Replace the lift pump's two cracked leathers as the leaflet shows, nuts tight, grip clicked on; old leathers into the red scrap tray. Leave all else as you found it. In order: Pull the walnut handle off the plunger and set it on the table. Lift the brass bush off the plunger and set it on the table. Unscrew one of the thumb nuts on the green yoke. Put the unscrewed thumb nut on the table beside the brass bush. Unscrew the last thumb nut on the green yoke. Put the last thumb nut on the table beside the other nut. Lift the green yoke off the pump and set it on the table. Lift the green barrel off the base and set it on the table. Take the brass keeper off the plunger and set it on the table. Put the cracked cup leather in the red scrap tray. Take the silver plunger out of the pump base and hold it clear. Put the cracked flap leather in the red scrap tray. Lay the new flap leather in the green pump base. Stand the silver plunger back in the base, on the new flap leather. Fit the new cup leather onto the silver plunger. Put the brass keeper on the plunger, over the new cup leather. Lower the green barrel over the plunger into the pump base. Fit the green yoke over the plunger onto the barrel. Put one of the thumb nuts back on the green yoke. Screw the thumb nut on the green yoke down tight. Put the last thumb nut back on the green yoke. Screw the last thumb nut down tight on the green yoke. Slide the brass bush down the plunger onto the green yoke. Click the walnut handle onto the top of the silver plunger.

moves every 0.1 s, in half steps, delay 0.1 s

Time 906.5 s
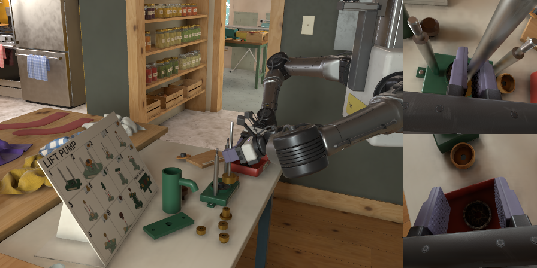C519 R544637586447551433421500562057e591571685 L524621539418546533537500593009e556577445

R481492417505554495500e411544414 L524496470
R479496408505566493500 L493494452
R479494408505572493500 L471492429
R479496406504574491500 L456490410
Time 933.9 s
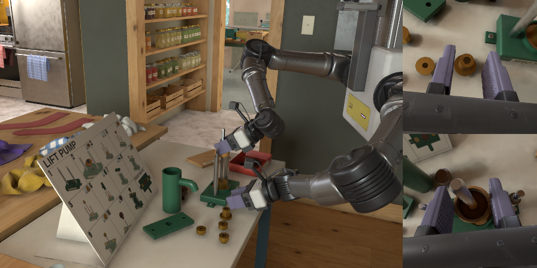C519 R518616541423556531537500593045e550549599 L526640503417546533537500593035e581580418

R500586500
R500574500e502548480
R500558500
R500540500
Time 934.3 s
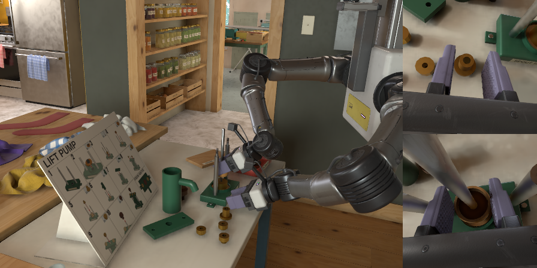C519 R518633541423555531537500593045e550561595 L526640503417546533537500593035e581580418

R500524500
R500512500
hold
hold
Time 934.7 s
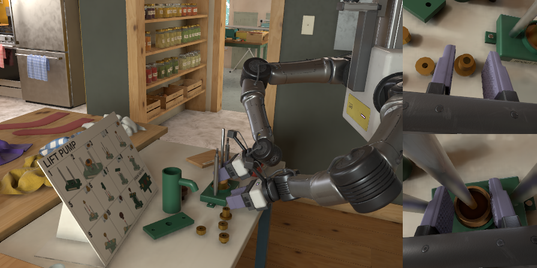C519 R518638541423556531537500593045e550565594 L526640503417546533537500593035e581580418

hold
R500500500500502500512 L491512502
L482522507
L476528510
R500500500 L478528510
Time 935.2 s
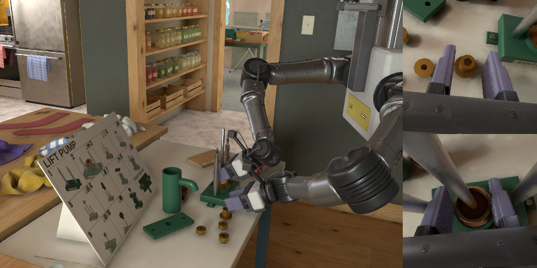C519 R518638541423555531538500593045e550565594 L524643503417546533537500593035e580581419

L482524507
L487516504
L494508501
L498504502
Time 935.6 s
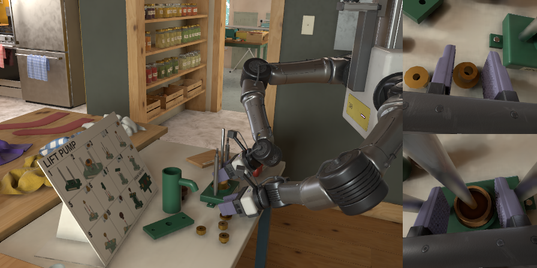C519 R518638541423556531538500593057e550565594 L520647505417546533537500593035e577584422

hold
L500500500500500500465
hold
hold
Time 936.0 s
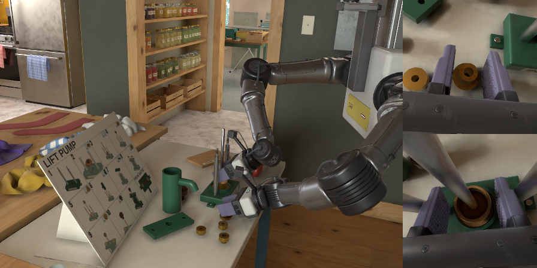C519 R518638541423556531538500593057e550565594 L520648505417546533537500593035e577584422

hold
hold
hold
hold
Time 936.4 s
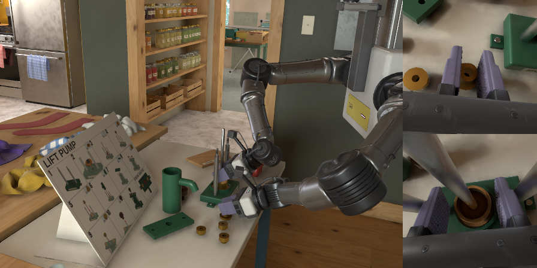C519 R518638541423556531538500593057e550565594 L520648505417546533537500593021e577584422

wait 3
R520486494
R538474485
R549464479
R550462481 L500496500
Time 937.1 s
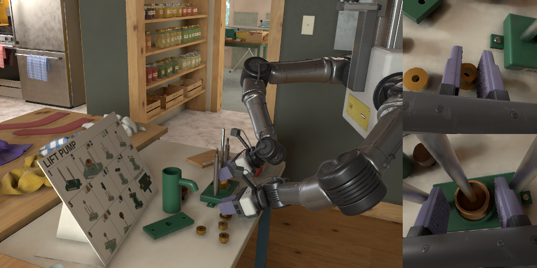C519 R522635540423556531538500593057e550564593 L520648505417546533537500593021e577584422

R547462501 L500480500
R538462524 L500458502e499474494
R530458557500500498500 L499432506e498458491
R525452582 L498410512e498450489
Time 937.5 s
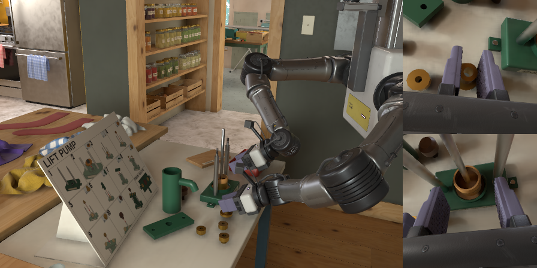C519 R532627540423556531537500593057e550559593 L520644505417546533537500593021e577582421

R518452599498500498500 L499400518e493444495
R513456602499500496500 L501398527
R507458605 L500398533
R500460606501502496500e518448607 L497398538
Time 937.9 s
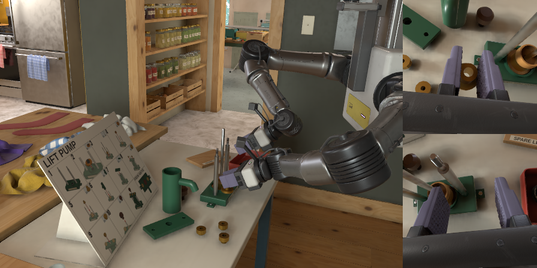C519 R536617558424557530537500593057e550550612 L520624508417546533537500593021e576570420

R494464607499502496500e528448609 L495402546
R490466608e538454619 L496406552
R484468607498500498500e549462619 L497412558
R480468606499500496500 L496416564
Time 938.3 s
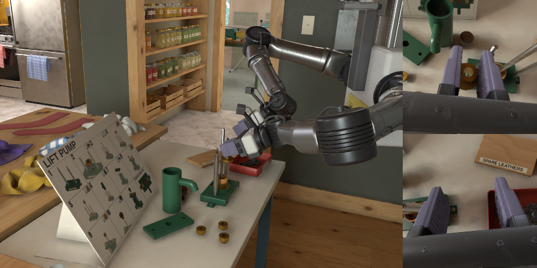C519 R535609580425559530537500593057e555540635 L519604517418546533538500593021e570559425

R472470603 L492422572
R467478598e567494608 L491436578
R471484578500500498500e558514590 L492456574
R477488555e543514563 L494480564
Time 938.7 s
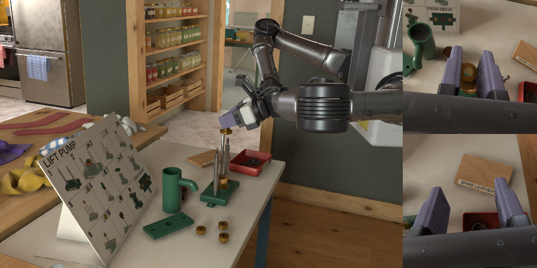C519 R530603602426561529537500593057e569535659 L518588532418546533537500593021e561549437

R487494526 L495504540
L496518520
L499516504
L502506500
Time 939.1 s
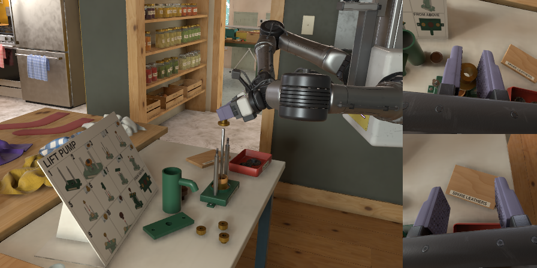C519 R527602609427562529537500593057e574536667 L517587542417546533537500593021e555548446

hold
hold
L500504500
L500508500
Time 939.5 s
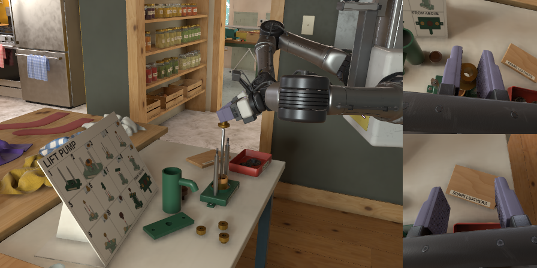C519 R527602609427562529537500593057e574536667 L517588542417546533537500593021e555548447

L500514500
L500522498
L500538498
L500552500
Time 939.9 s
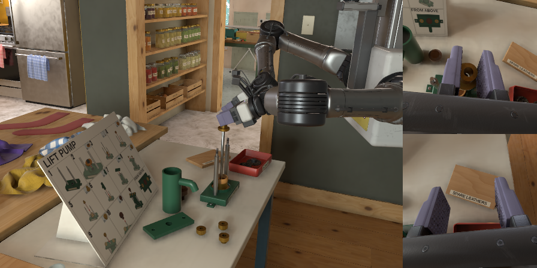C519 R527602609427562529537500593057e574536667 L517592542417546533538500593021e554550447

L500570500
L500582500e492552511
L500592500e496560511
L500592500e498564510
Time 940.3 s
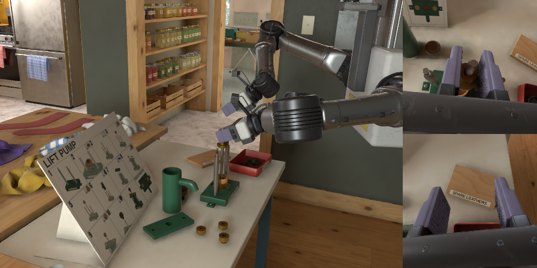C519 R527602609427562529537500593057e574536667 L517607542417545533537501593021e553560448

L500592500e500562510
L500592498e502562511
L502576498e502548511
L502566498
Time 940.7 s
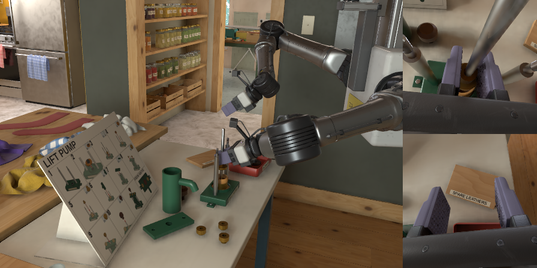C519 R527602609427562529537500593057e574536667 L517626541417546533537501593021e553573450

L500544500
L500528500
hold
hold
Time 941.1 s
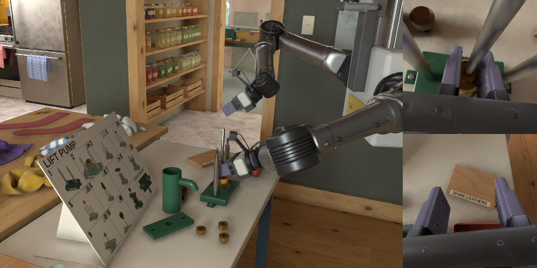C519 R527602609427562529537500593057e574536667 L517635542417546533538501593021e553580452

L498500500
hold
L498500500500500500514
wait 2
L500500500
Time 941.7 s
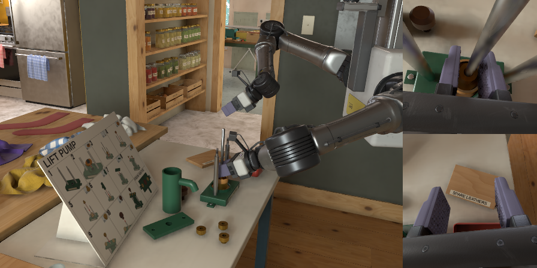C519 R527602609427562529537500593057e574536667 L517635542417546533538500593029e554580452

hold
hold
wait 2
L520490492
L542478484
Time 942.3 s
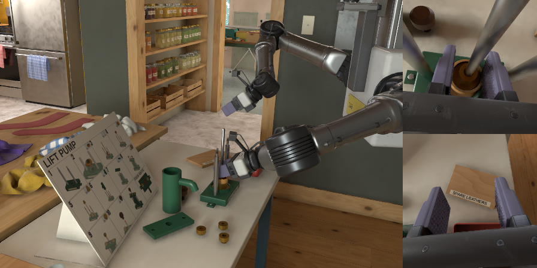C519 R527602609427562529537500593057e574536667 L517635542417546533538500593035e554580452

L553470478
L553470476500498500531
L536472470
L516472460
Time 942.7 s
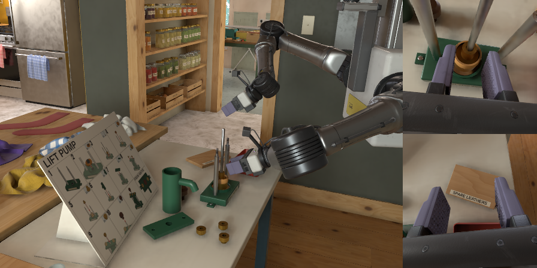C519 R527602609427562529537500593057e574536667 L528629537417546533537500593036e556578447

R500500500 L491466439
L472460423e545450425
L454460422e549446426
L438464429e544448441
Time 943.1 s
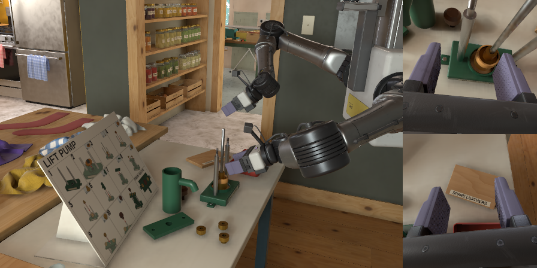C519 R527602609427562529537500593057e574536667 L525621524417546533537500593066e562571434

L424468441
L415470453
L406476468
L402484481
